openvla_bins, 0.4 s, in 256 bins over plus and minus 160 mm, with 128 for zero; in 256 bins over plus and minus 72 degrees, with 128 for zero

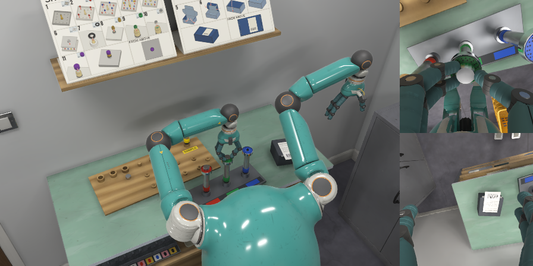R 576 -86 1541, 1 74 67, -96 18 -19, 126, tips 0 -75 146, 12 74 147, -12 74 147. L 119 97 1658, 2 75 67, 99 -11 10, 17, tips 0 18 145, 12 -16 147, -12 -16 146. Base. Camera 1376, -1 -74 -67

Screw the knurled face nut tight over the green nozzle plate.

128 128 128 128 128 128 255 128 128 128 128 128 128 128 128 128 128 129 128 129 187 181 6 128 128 128 128 128 128 128 128 128 128 128 128
